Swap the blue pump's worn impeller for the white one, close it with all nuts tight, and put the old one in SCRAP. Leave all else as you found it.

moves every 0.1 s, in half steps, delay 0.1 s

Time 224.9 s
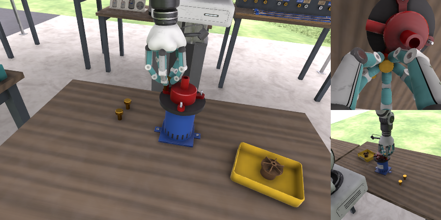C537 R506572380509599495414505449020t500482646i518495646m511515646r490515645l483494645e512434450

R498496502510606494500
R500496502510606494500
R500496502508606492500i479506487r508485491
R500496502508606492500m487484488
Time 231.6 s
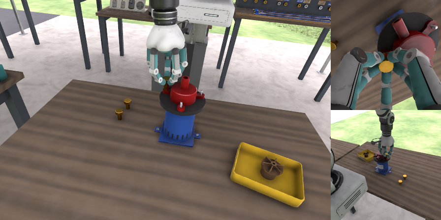C537 R506572380510599495480497402021t500481646i518494646m512514646r491515646l483495645e512434450

R500498504510604494500
R500498504510604492500r509483490l518503491
R500498504510602492500
R500498502510602492500i481511487m483485487l518501491
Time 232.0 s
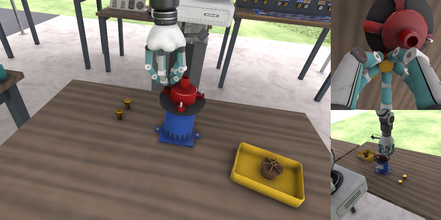C537 R506572380510599494417505444020t500481647i518493646m512514646r491515645l483495645e512434450

R500498502510604492500r506482490l519499490
R500498502510604492500
R500498502510604492500i482515486m482487487r504481490l520497490
R500498502510604492500m481488488r502480491l520496490
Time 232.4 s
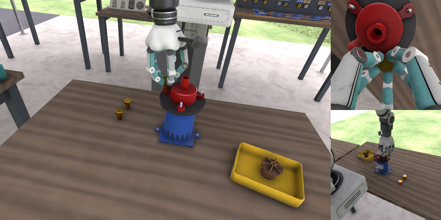C537 R506572380510599494404511526020t500481646i516490646m514512646r494516645l483495645e512434450

R500498502510606494500i484518487m479489488r500479491
R500498504512606494500m479491489r498477491l521497489
R502498504512604494500t501515491m479493489r497477490l522494488
R502498504510602494500t501515492i486514489m479493489r497476490l523494488
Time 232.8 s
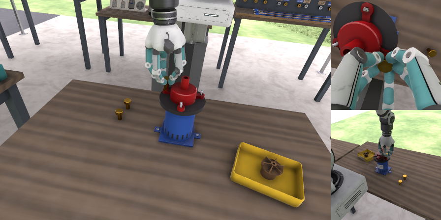C537 R506572380510599494451510587019t500481646i515494645m513510645r494517646l480496646e512434450

R502498504506570496500
R502498502502530498500t501515492r498475489l524494487
Rt501515492i487514490m479494490l524493487
hold
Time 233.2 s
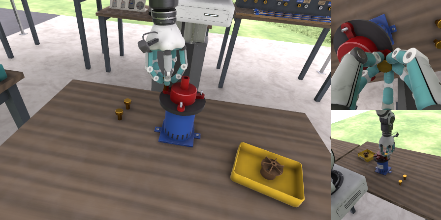C537 R506572380510599494489507599019t500481646i515494644m513510645r494517646l480496647e512434450

Rt501513493i489512492m481495491r503480490l522494489
R502496502t500506497i495505497m494497497r500491497l509499496
R502494502t500499500i500499500m501500500r499500500l500501500
R502484502r499500500l499500500
R502472502t500499500i500500499m499501500r498500500
R500462502i500501499m499501499l499499499
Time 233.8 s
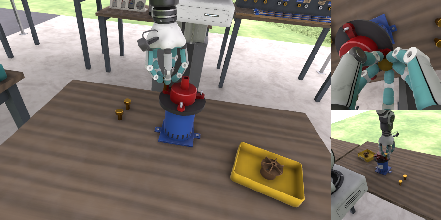C537 R506569380510599494490507599023t500480647i517493645m515512646r494519646l479496647e512432452

R496456504t500497500i502500500m500502500r498501500l498499500
R478454507t500494500i508498501m503508500r494504500l495497500
R458456510500498498500i507499502m502508501r493503500l496497500
R442470512498480500500i506499502m501507501r494502501
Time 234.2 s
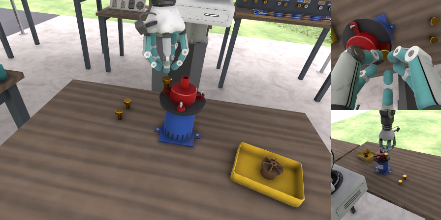C537 R503561381510599494490507599029t500476647i520492645m515516646r490520646l476494646e512430457

R432488513496458504500r496501501
R432498513496436506500t500499500
R438500512494418508500i501500500m500501500
R440502514494408508500i501500500m500501500r499500500
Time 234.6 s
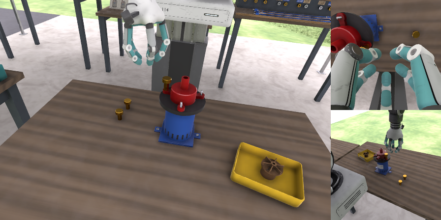C537 R488559383509599495447509584036t500474647i524492647m516520646r485522647l475492646e507429459

R440508514494406508500
R442516512494404508500
R448528512494402506500
R454536512496402506500
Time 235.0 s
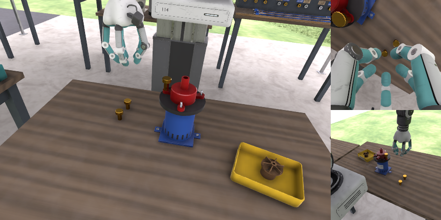C537 R476563386507600497404508527037t500473647i525492647m515521647r485521647l474492646e502432457

R462548509496400508500
R472556505496396508500
R482564505496394506500
R488566504498390506500
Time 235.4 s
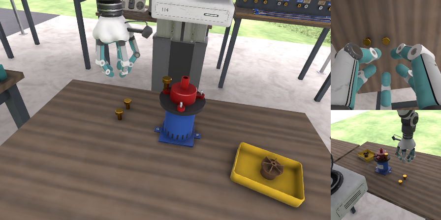C537 R469575387504600498412503452037t500473647i525492647m516521647r485521647l474492646e497437450

R494568504498388506500
R500570502500390504500
R502568502500406504500
R500566502500428504500
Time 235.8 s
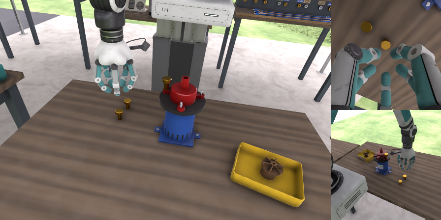C537 R468589387501600500465501406037t500473647i525492647m516521647r485521647l474492646e494443443

R500558502500458502500
R500546502500484500500
R500528502
hold
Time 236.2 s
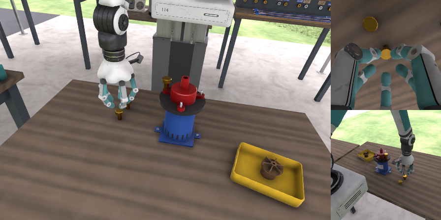C537 R468601387500600501492501400037t500473647i525492647m516521647r485521647l474492646e491451436

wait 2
R500498502
hold
R502498502
hold
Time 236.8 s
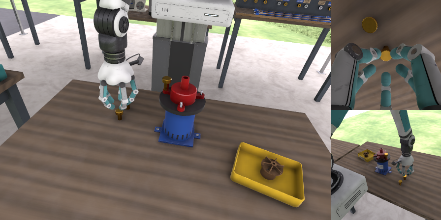C537 R468601388500600501491501400037t500473647i525492647m515521647r485521647l474492646e491452435

hold
R500510502498500500500
R500522502
R500530502
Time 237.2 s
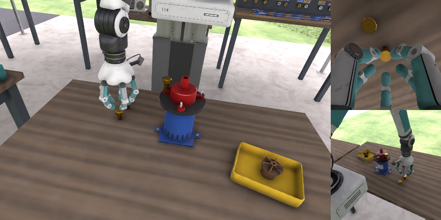C537 R469602387500600500491500400037t500473647i525492647m516521647r485521647l474492646e491452435

R500532502
R500526502
R500518502
R500508502
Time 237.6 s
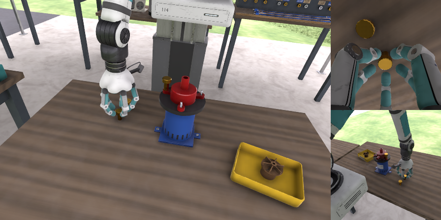C537 R469609387500600500491500400037t500473647i525492647m516521647r485521647l474492646e489457431

R500502502
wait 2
Rt500503500i497501500m498497500r502497500l503500500
Rt500505500i495502500m497496500r503496500l504501500
Rt500505500r503496500l504501500
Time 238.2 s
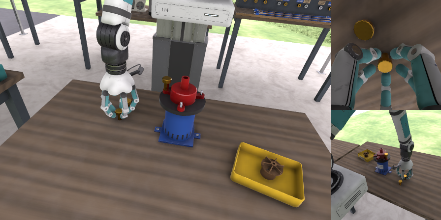C537 R469610387500600500491500400034t500475647i524492647m515520647r485520647l476492646e489457431

Rt500505500i495502500m497496500r503495500l504501500
Rt500505500i495502500m497496500r503495500l504501500
Rt500505500i495502500m497496500r502497500l504501500
Rt500500499i495502500m497496500r500500499l505502500
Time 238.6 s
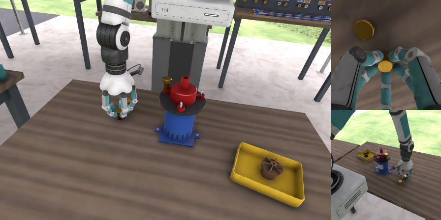C537 R469610387500600500491500400025t500480647i519494647m512516647r488517647l479493647e489457431

Rt500504497i495502497m497495497r505493496l505502497
Rt500511494i487504492m492489492r510486491l513504492
Rt500516491i480506486m487483486r514480486l520506486
R498494502t500517491i479507486m487482486r514479485l522507486
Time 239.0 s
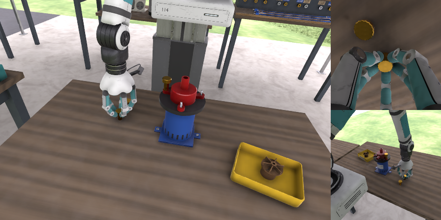C537 R469610387500600500491500400021t500481646i517495646m511514646r489516647l481494646e489458431

R498486502m487483487
R500474502l521506487
R500462502
R500444502
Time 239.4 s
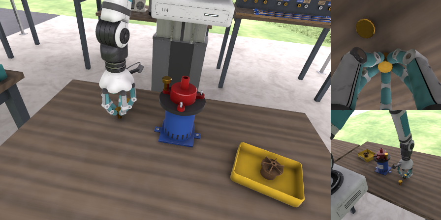C537 R469606387500600500491500400020t500482646i516495646m510514646r489516647l481494646e490454433

R500430502
R500418502500488500500
R500414502500466500500
R500412500500438500500
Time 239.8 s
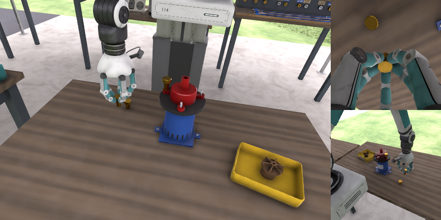C537 R469593388500600500495500400020t500482646i516495646m510514646r489516647l481494646e493446440

R502412500500412500500
R510414496500398500500
R520416491502392500500
R531422483502390500500m486484487
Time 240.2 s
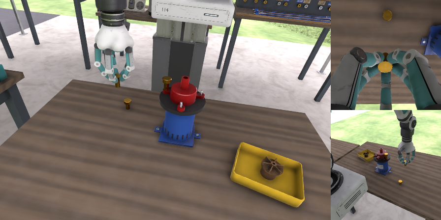C537 R470572387500600499561500421020t500482646i516495646m510514646r489516647l481494646e500435452

R545432474500388500500
R559448468500388500500
R569464461500388500500
R573478459500388498500
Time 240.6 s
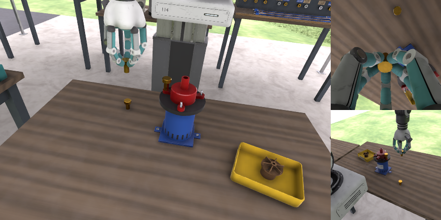C537 R481559380500600500600500493020t500482646i516495646m510514646r489515647l481494646e507432455

R575490459500390498500
R576496457500390500500
R576498457500388500500
R577498459500400498500
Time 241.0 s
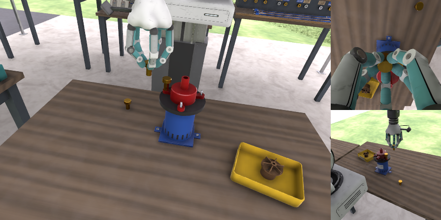C537 R498557370499600500572500570020t500482646i516495646m510514646r489515647l481494646e513434450

R575498459500422498500
R567510463498448498500
R551528472
R531540483
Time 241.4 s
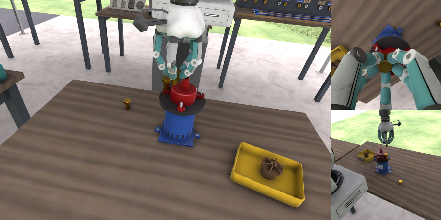C537 R513559361500600500528500596020t500482646i516495646m510514646r489515647l481494646e518438443

R512540494500500500500
R502528500
R498512502
hold
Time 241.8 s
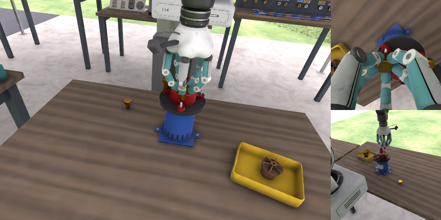C537 R516566359500600501528499596020t500482646i516495646m510514646r489515647l481494646e519441439

Rt499515492m486484487l522505487
hold
hold
hold
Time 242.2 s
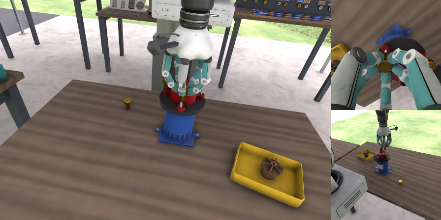C537 R516567359500600500528500596020t500481646i516495646m510514646r489515647l481494646e519441439

hold
R496498504
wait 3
R500502502
R498508502
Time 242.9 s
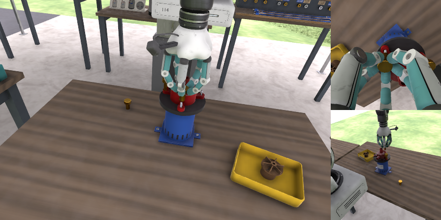C537 R516567360500600500528500596020t500481646i516495646m510514646r489515647l481494646e518441439

R498510502
R498508502
R498506502
R498508504
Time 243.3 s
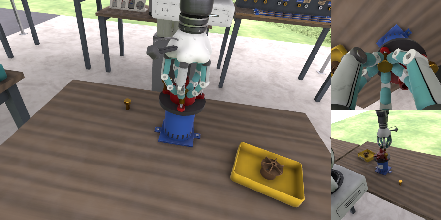C537 R516569360500600501528500596020t500481646i516495646m510514646r489515647l481494646e518442438

R498508504
R498506502t499515492i480506488
R498504502
R500502502
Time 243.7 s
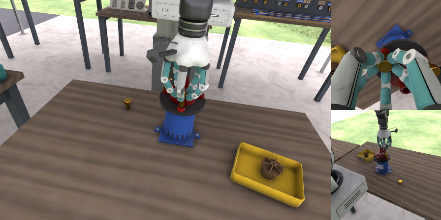C537 R516571360500600501528500596020t500481646i516495646m510514646r489515647l481494646e518443437

hold
hold
R500502502502522500500
R500502502502548500500
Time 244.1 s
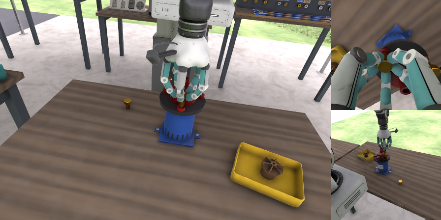C537 R516571360500600501534499594020t500481646i516495646m510514646r489515647l481494646e518443437

R500502500504574500500
R500502500504596500500
R500502500504606502500
R500502502504608504500t499514492i480507487m481487486r512477485l522503486
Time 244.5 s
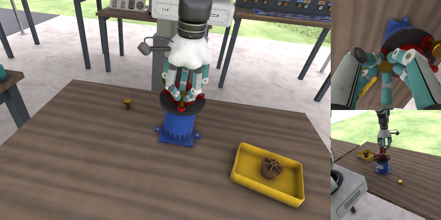C537 R516571360501600504584497555020t500482646i516493646m513512646r491517647l482496645e518444436

R500502502504608506500
R500502502504606506500i480508487m480487486r510477486l522501487
R498502500504606506500
R498502500502608508500
